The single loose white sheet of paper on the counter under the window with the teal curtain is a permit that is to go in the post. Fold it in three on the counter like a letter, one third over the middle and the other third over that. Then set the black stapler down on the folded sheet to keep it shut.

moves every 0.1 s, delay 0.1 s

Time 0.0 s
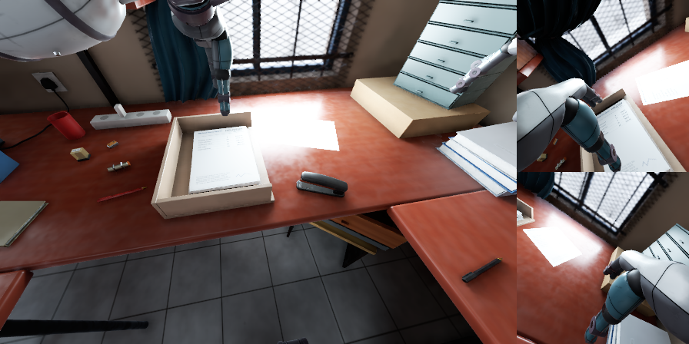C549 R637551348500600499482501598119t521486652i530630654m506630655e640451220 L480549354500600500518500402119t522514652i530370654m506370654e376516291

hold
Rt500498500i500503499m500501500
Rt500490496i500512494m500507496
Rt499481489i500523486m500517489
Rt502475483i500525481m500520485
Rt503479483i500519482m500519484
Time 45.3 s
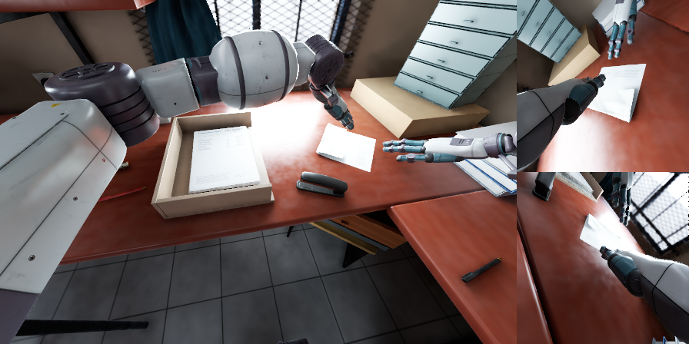C549 R642616351508598516430494571036t573628592i538677619m506690626e676534219 L558595382481597513409488460035t573372592i538322619m506311626e438540320

L536500501499482493500e528499502
L537500501499481493500e532500502
L537501502498481493500e531502500
L537502502498481493500
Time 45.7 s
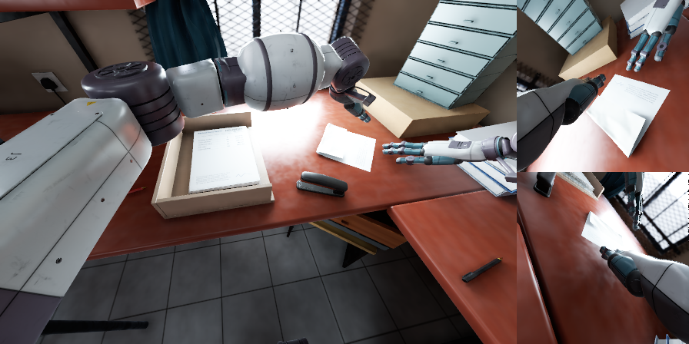C549 R642618351508598516430494572036t573628592i538677619m506690626e677534220 L573595382488599507422495437035t573372592i538322619m506311626e450540321

L534502502499482494500
L529502501499482494500
L525502501499482494500
L526505500499485494500e525503497
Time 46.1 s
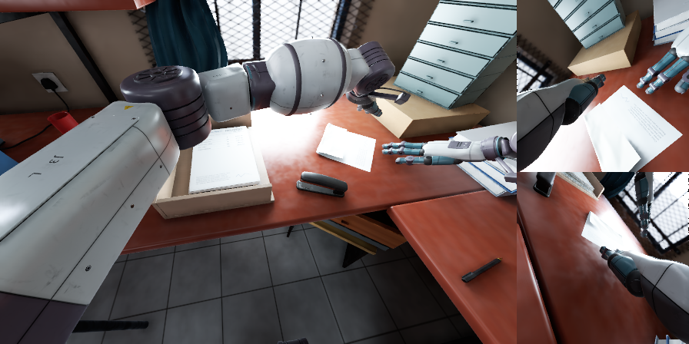C549 R642618351508598515430495572036t573628592i538677619m506690626e676534220 L587596383496600501441498419035t573372592i538322619m506311626e463541321

L529509498499489496500e529504496
L530517496500494498500e530508495
L528523494e526512494
L520522494e519511495
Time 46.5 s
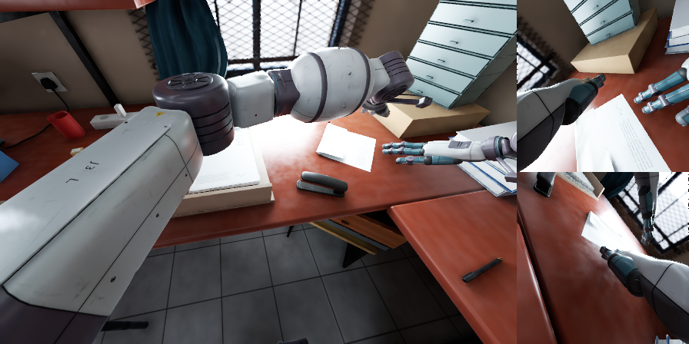C549 R642618351508598515430495572036t573628592i538677619m506690626e677534220 L597599382500600499453499412035t573372592i538322619m506311626e475543319

L512517495
L505509497
R500500500
hold
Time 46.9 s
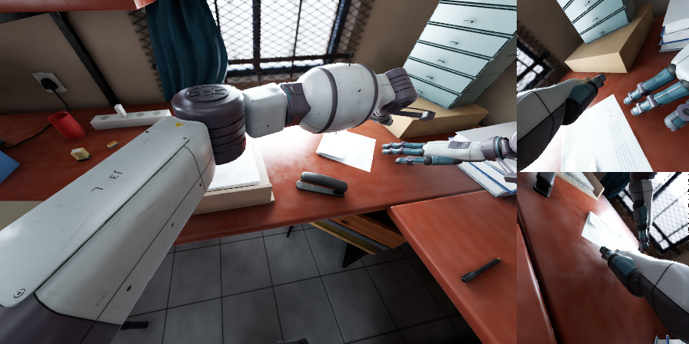C549 R642618351508598516430494572036t573628592i538677619m506690626e677534220 L603606380500600500453500412035t573372592i538322619m506311626e481547317

hold
hold
L500500500
R499499500 L500499499
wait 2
L500499500
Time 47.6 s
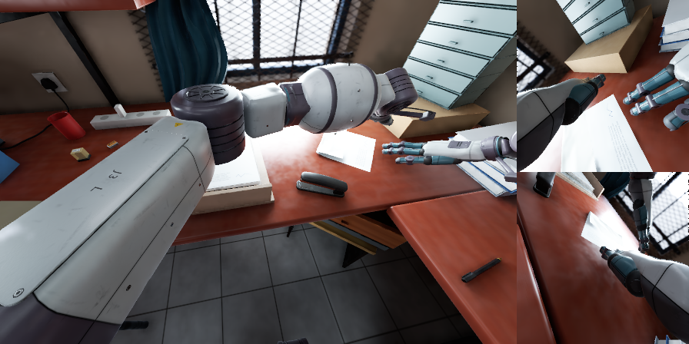C549 R642618351508598515430494572036t573628592i538677619m506690626e677534220 L603606380500600500453500412035t573372592i538322619m506311626e480547317

hold
hold
Lt508505501i499502501
Lt531530513i497504503m500504503
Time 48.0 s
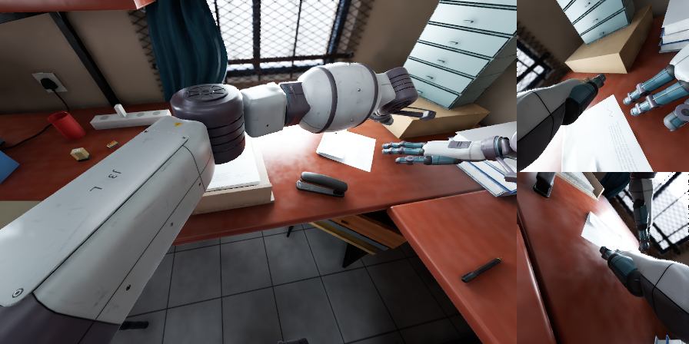C549 R642618351508598515430494572036t573628592i538677619m506690626e677534220 L603606380500600500453500412035t573372592i538322619m506311626e480547317

Lt534571534i494512508m500515507
Lt504609547i494513508m499522505
Lt450625536i495509505m499519501
Lt420605508i498506503
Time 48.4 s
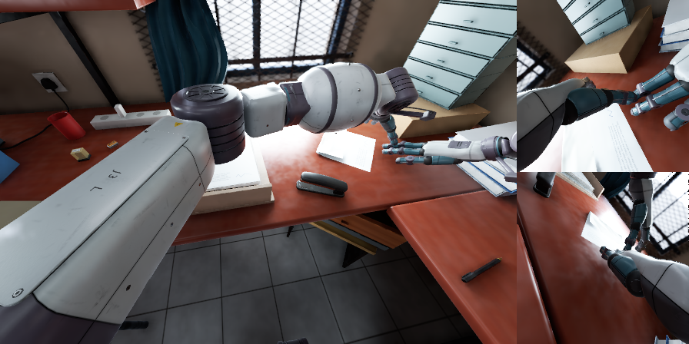C549 R642618351508598515430495572036t573628592i538677619m506690626e677534220 L603606380500600500453500412105t601458634i532336628m506330633e480547317

Lt432564490m500505499
Lt464528487m500504500
Lt488510492
Lt498504496
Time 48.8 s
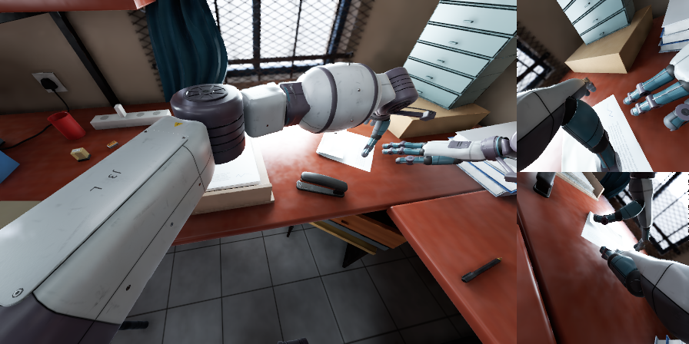C549 R642618351508598515430494572036t573628592i538677619m506690626e677534220 L603606380500600500452500412119t523542634i530340630m506339632e480547317

R500500499 L499501500t499499498i500502501m500502501
R496503495500502500500 L497508499500503500500t499499499i500501500m500501500
R491508490500505500500 L495518498501507500500t499495503i500504502m500503501
R488510486500506499500 L495525497501507500500t499498501i500502502m500502502
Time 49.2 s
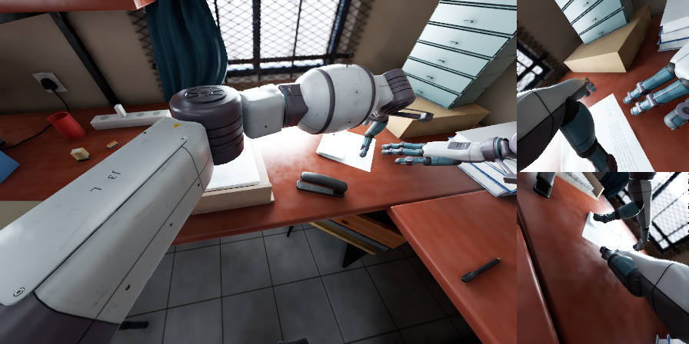C549 R641619350508598515432495573036t573628592i537677619m506690626e676534219 L602608380500600500450500413119t522542631i530341631m506341632e479548317

R488510486500506499500 L496526498500506500500t500497502i500501501m500501500
R492508490500504500500 L498519498t500492506i500505504m500503502
R496506496 L499511499t500500501i500500501m500501502
R499504499 L500505500t500499501m500500501
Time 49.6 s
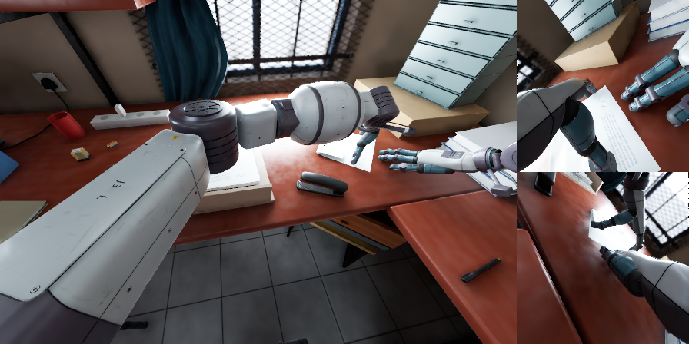C549 R637622345510598515437495578036t573628592i537678619m505690625e676531216 L601617379500600501444501417119t521537636i530345634m506344634e477554317

R500504500m501499501 L500505501t500504497i500498500m500499501
R500503500499500499500i501499501m502499501
L500503500t500502498
Rm502498502 Lm500501501
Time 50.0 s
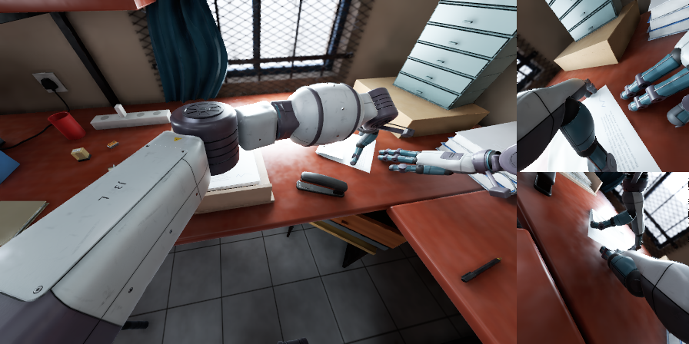C549 R637623345510598516438494578037t573628592i537678618m505691624e676531216 L601618379500600501444501417119t521541633i530343634m506343635e477555317

Ri501498502
Rm502498503 L500502500500500500500i500503502m500502501
Lt500496505i500506505m500505505
Ri501498502 Lt500496506i500506505m500506505
Lt500496505i500506505
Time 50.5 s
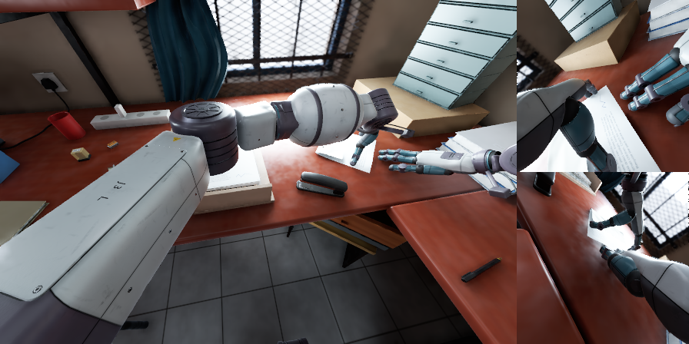C549 R637623345509598516438493578036t573628592i537678619m506690625e676531216 L601617379501600501444501417119t521541633i530347637m505343636e477555317

R501503500m501499501 Lt500493506m501508505
Ri501498503 L500504501500500500500t500492506
hold
Ri501498503m501498502 Lt500492505
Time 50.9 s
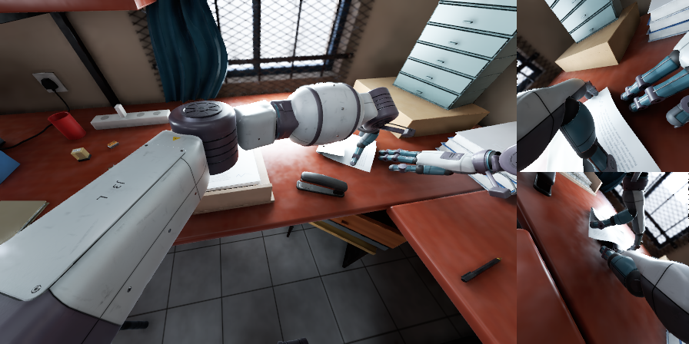C549 R637623345509598516438493578036t573628592i537677619m506691625e677531216 L601617379501600502444502417119t521540635i530350640m506346639e476555318

Rm501497503 L500505501m500503501
Lt501494503i500504502m500504501
Ri501499501 Lt501491505i500507503m500506502
Lt501489506i500508503m500506502
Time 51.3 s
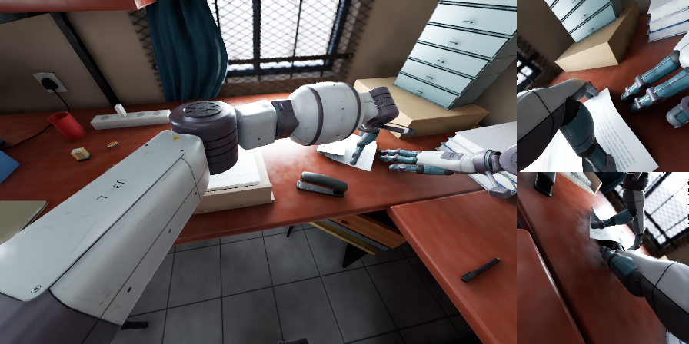C549 R637622345509598516438493578036t573628592i537677620m507690625e677531216 L601616379501600501444501417119t521538637i530352641m506348640e477555318

Li500507503
Ri501498502
hold
hold
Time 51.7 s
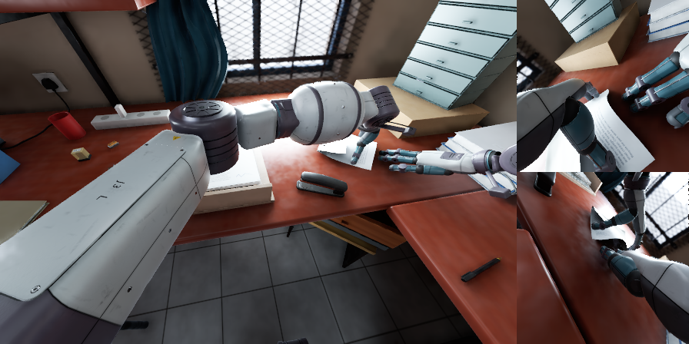C549 R637623345509598516438493578036t573628592i537677619m507690625e677531216 L601616379501600501444501417119t521533639i530356643m506351641e477554318

R498501501498497499500
R494498502498494500500 L500508501t499492504i500505503m500504503
R488497506499494500500i502499501 Lt499496502i500504503
R484498510499496499500i501500500 Lt499498502i500503503
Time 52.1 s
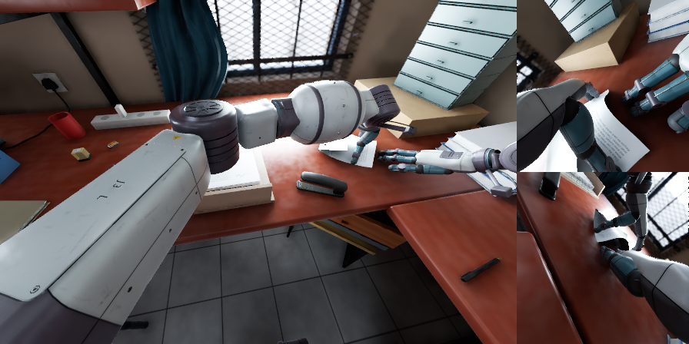C549 R636622345509598516435494576035t573628592i538676621m507689627e677532217 L601616379500600500444500417119t522530642i530357643m506352641e477554318

R482500511499498499500i499501499m499501499 Lt500499501i500501501
R484501510499499500500 Li500501501m500502502
R487501509i499501499m499502498 Lt500499500m500502502
R491500507m500501499 Li500500501
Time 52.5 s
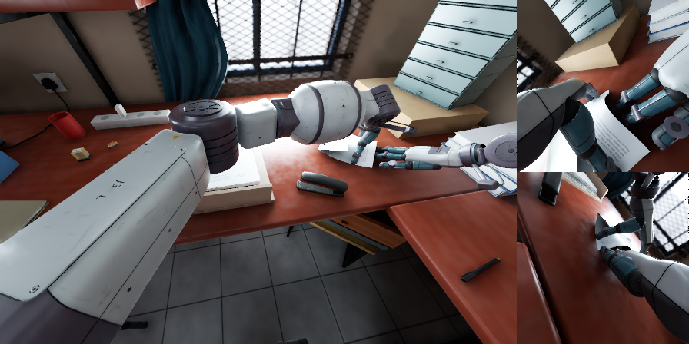C549 R628621349509598515432495573035t573628592i538677620m506689627e677532222 L601615379501600501444501417119t522530642i529358645m506353643e477554318

R495501505
hold
Li500501501m500503502
hold
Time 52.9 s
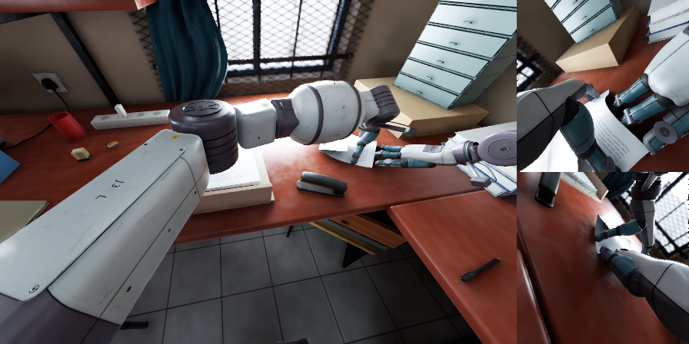C549 R626621350509598515432495573035t573628592i538677620m506690626e677533224 L601615379501600501444502417119t522530642i529357646m505353644e477554318

hold
hold
Li501502501
R501503502
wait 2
R501501501
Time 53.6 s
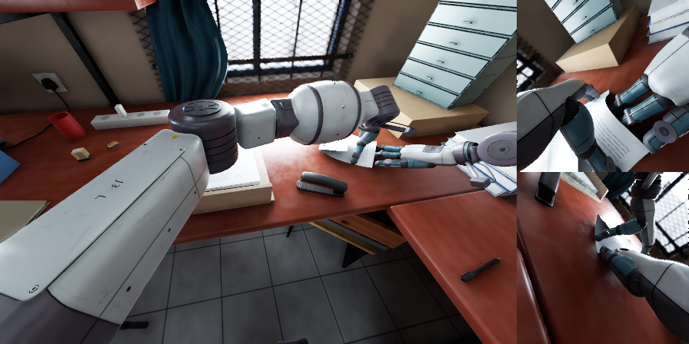C549 R626621351509598515432495573035t573628592i538677620m506690626e677533225 L601615379501600502444502417119t522530642i530357646m506353644e476554318

hold
Li500501500
Lt500503499i500496497m500499498
L500512501t500510494i500489491m500493493
Lt500512490i500486487
L499511501t500508491i500489489m500491492
L499509501t500503494m500491493
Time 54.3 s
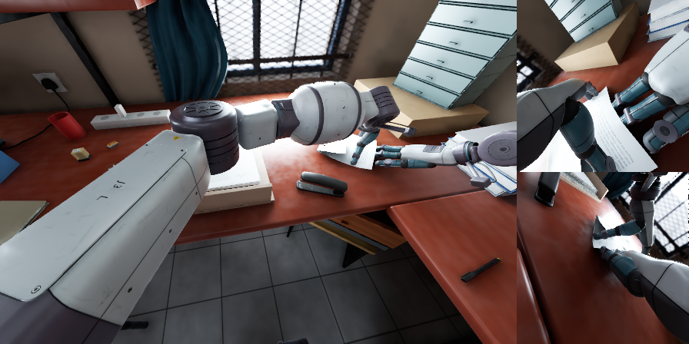C549 R626621350508598515432495573035t573628592i538677620m506690626e677533224 L601617379500600501444501417119t521540636i530348638m506348638e477555318

Lt500501496m500493494
L500503500i500499500m500495496
L500498500m500500501
L499487501t501500498m500502502
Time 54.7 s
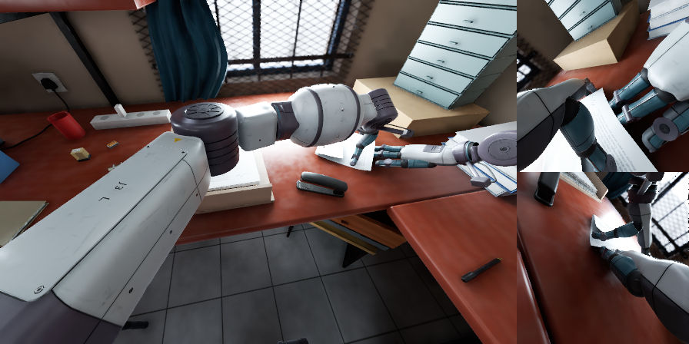C549 R626621350508599515432495573035t573628592i538677620m506690626e676533224 L601618379500600500444500417119t520543631i530342632m506339631e477555317

L498473501
L494459502t502502498m500502501e491478505
L489454503500502500500t502502499e485474505
L484468504501507500500
